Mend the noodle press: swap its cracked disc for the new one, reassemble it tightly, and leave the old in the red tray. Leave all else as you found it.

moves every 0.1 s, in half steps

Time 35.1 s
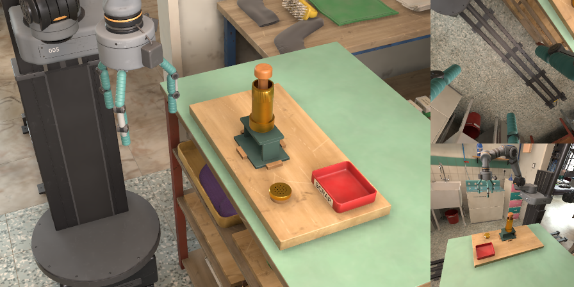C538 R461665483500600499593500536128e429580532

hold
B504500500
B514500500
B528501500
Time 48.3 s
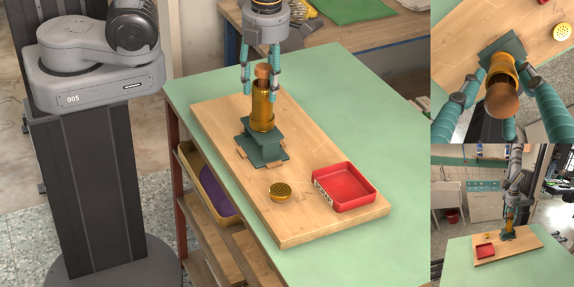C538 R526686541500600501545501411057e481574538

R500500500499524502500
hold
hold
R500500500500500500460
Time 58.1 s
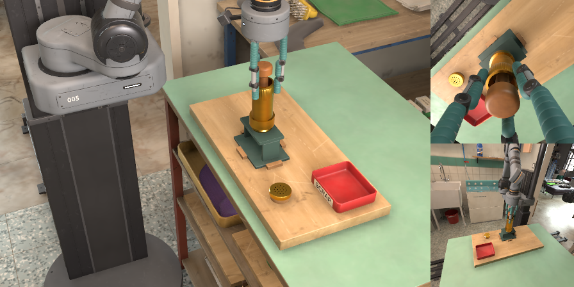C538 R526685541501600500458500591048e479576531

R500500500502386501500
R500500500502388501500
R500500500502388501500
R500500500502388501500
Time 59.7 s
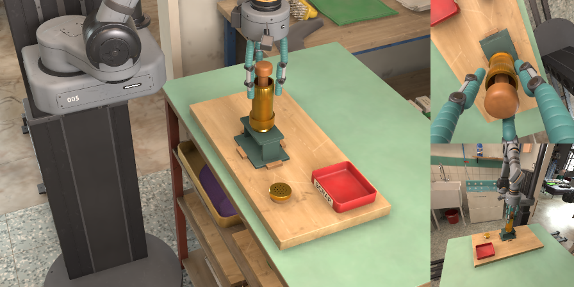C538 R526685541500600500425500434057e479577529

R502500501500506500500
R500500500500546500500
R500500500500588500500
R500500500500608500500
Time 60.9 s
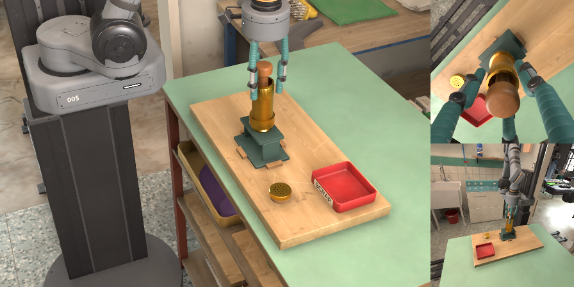C538 R526685541500600500471500596057e479576531

R500500500499612502500
R500500500498612499500
R500500500498612499500
R500500500498612499500
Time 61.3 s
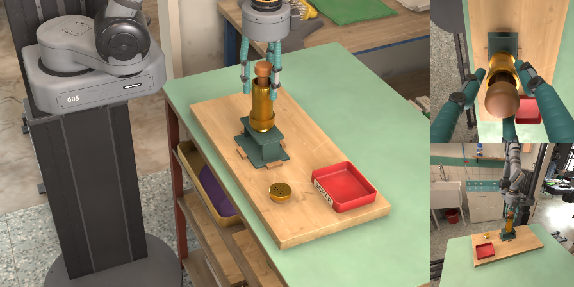C538 R526685541500600500551500586057e480575532

R500500500500612500500
R500500500500612500500
R500500500499612502500
R499500502497612501500
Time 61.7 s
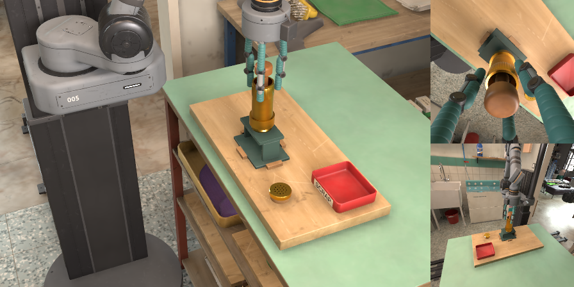C538 R526685541500600500598500520057e480575534

R500500500497612501500
R500500500498612499500
R500500500500612500500
R502500501500612500500
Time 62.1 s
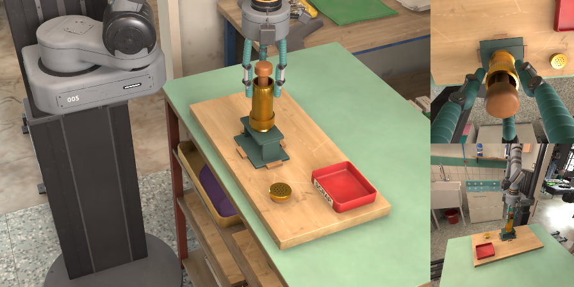C538 R526685541500600500586500450057e480574536

R500500500497606501500
R499500502497566501500
R499500502500524500500
hold
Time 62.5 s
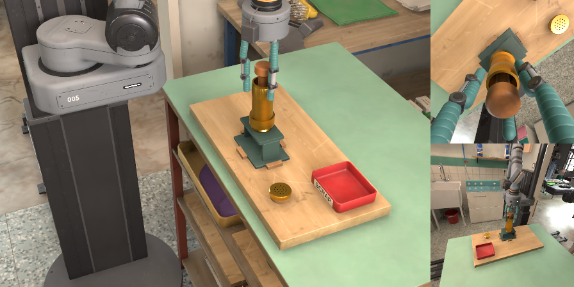C538 R526685541500600500542500409057e480574538

hold
R500500500500498500460
R500500500500498500460
R500500500500500500460
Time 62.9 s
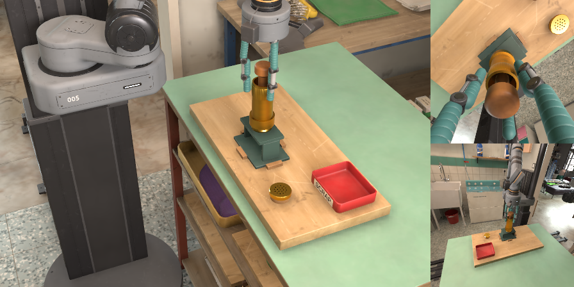C538 R526685541500600500542500409052e480574537

R500500500500500500460
R500500500500500500490
R500500500500500500490
R500500500500492500490
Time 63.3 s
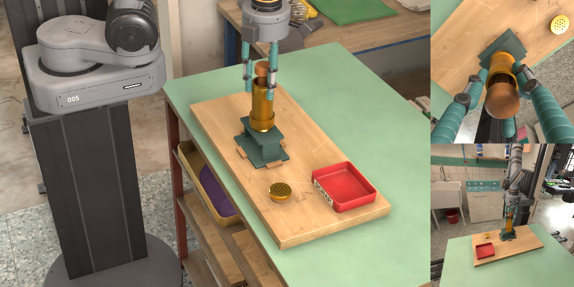C538 R526685541500600500542500409048e480574537

R500500500500454500500
R500500500500412500500
R500498500500392500500
R500498500500388500500
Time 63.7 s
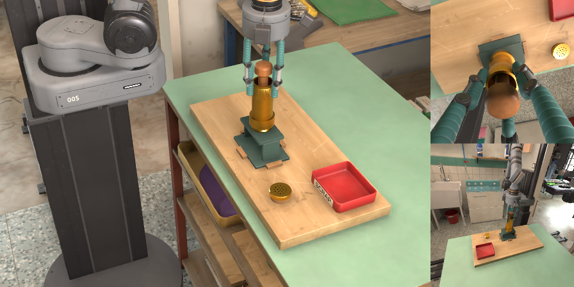C538 R526685541500600500583500443048e480574536

R500498500500388500500
R500498500502388501500
R500498500503386499500
R500498500503386499500
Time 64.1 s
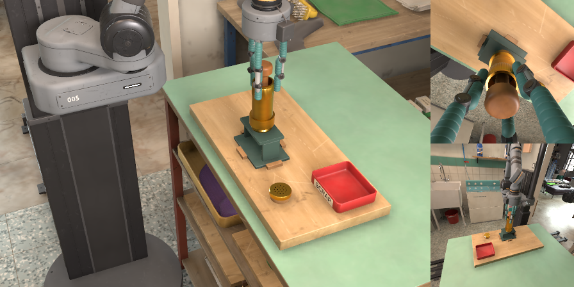C538 R526685541500600499597500524048e480575534

R500498500502388501500
R500498500502388501500
R500498500502388501500
R498498499502388501500
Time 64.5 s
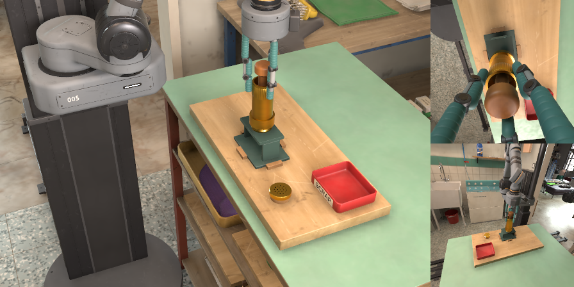C538 R526685541501600499548500588048e479575532

R500498500502388501500
R500498500502388501500
R500498500502388501500
R500498500502388501500
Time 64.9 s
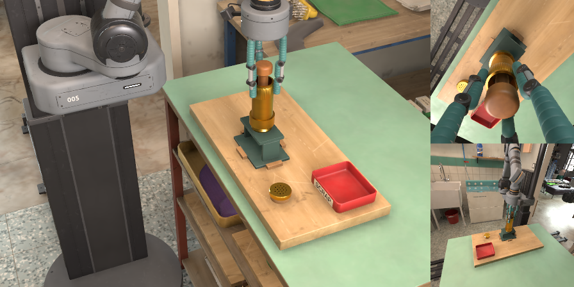C538 R526684541501600499467501595048e479576531

R500498500501388503500
R500498500501386503500
R500498500502386501500
R500498500502388501500
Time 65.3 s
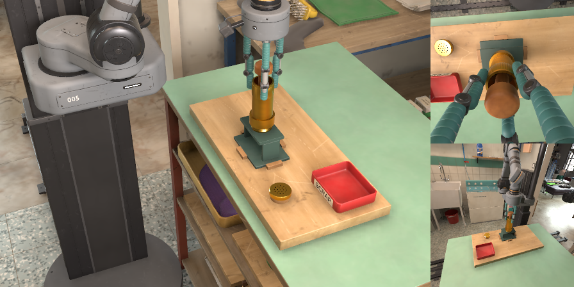C538 R526684541500600500408500539048e479577530

R500498500502388501500
R501498498502386501500
R500498500500386500500
R499498502501396498500
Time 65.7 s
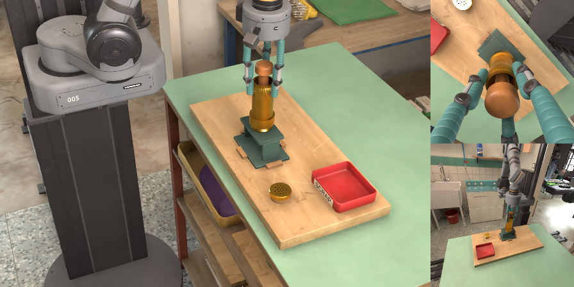C538 R526684541500600500409500458048e479577529

R499494502501434498500
R498490499
hold
R500494500500500500500
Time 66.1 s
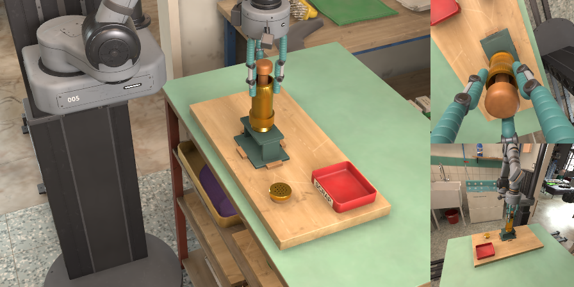C538 R526683541500600500425500434048e478577529

hold
hold
R500480500
R502464501500504500500
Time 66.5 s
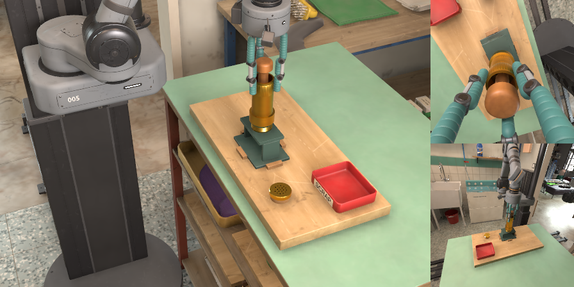C538 R526682541500600500425500433048e477577529

R513458509500516500500
R531460518500530500500
R556474531500538500500
R577488540500540500500
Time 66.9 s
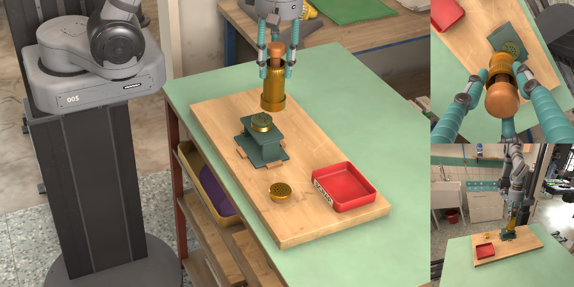C538 R535675545499600500412499452048e481577531

R584498544498540499500
R580500542499540497500
R561510534499538497500
R542524521499538497500
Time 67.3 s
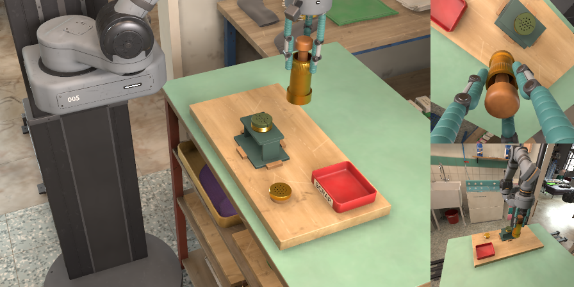C538 R550677553499600500402499480048e495584539

R524544511499538497500
R511560505501536498500
R502576501500524500500
R500582500
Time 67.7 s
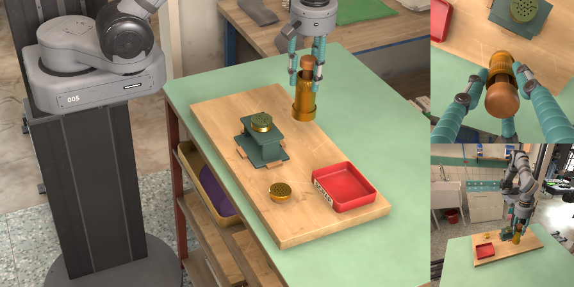C538 R553692555500600500400500502048e501590541

R498576499
R497560498
R497540501
R497524501
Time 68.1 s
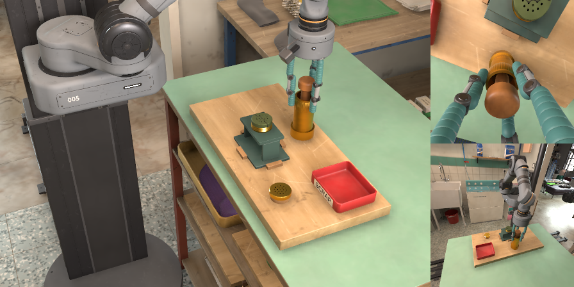C538 R552704555500600500400500501048e506596542

R498508499
hold
hold
R498500499500500500500
hold
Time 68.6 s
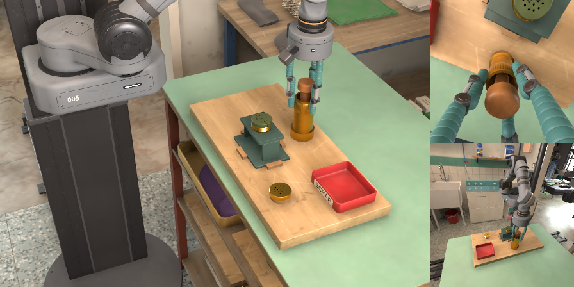C538 R552705555500600500400500501048e506596542

hold
R500496500500500500500
hold
hold
hold
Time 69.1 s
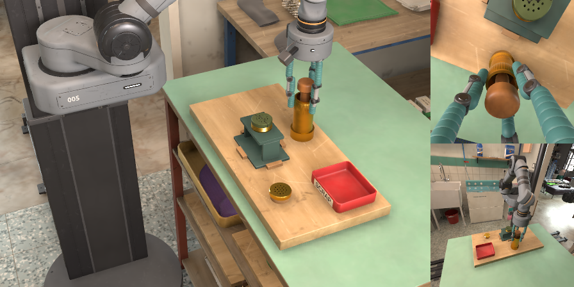C538 R552705555500600500400500501048e506596542

R500500500500500500520
hold
hold
hold
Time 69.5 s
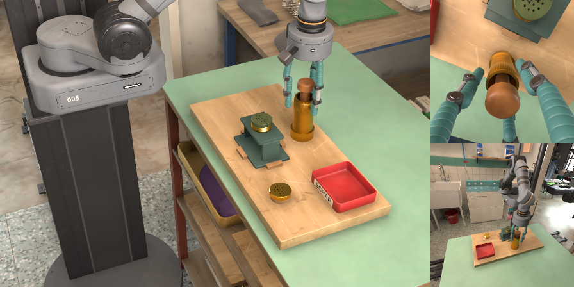C538 R552705555500600500400500501066e506596542

hold
hold
hold
R500488500
R500472500
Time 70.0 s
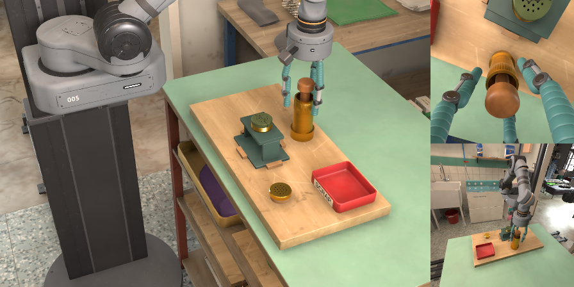C538 R552705555500600500400500501068e506596542

R500450500
R500432500
R500424500
R498430499
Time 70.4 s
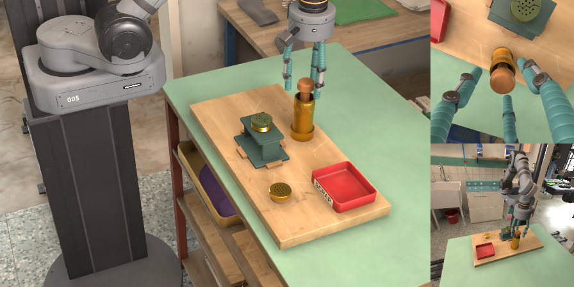C538 R552691554501600500400501501068e501590541

R489444495
R473460487
R447478472
R426492460
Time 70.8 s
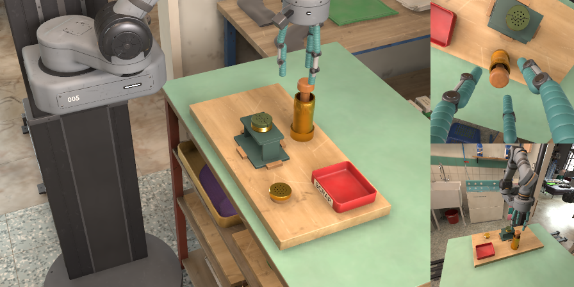C538 R546682552501600500400501501068e493584538

R418500457
R423504460
R436516469
R452528478
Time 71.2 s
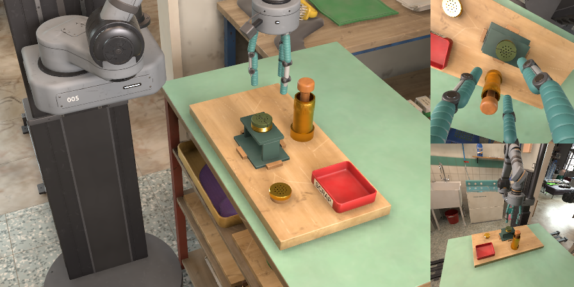C538 R530683543501600500400501501068e481578531

R471538486
R484540492
R493530496
hold
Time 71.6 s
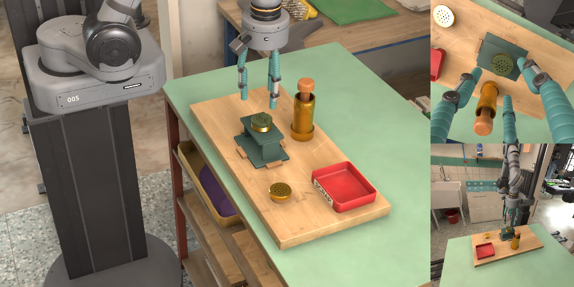C538 R526690541500600500400500501068e481579530

hold
hold
R502520501
R502540501
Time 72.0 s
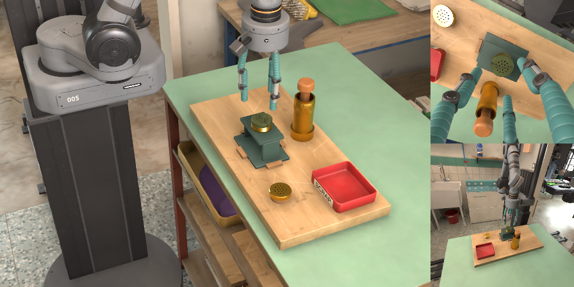C538 R526692541500600500400500501068e483580530

R500556500
R500560500
R498550499500500500500
R500532500
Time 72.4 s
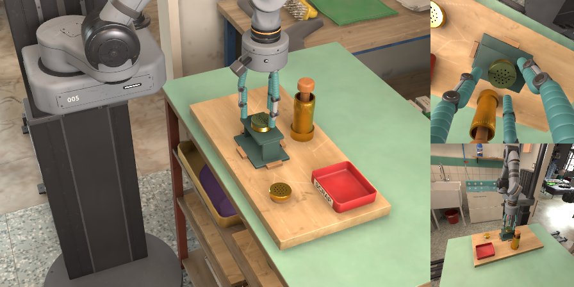C538 R526704541500600500400500501068e489585532

R500516500
hold
hold
hold
R500500500500500500460
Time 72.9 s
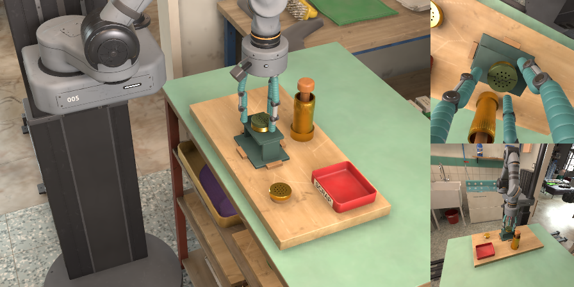C538 R526706541500600500400500501068e491586532

R500500500500500500460
R500500500500500500460
R500500500500500500460
R500500500500500500460
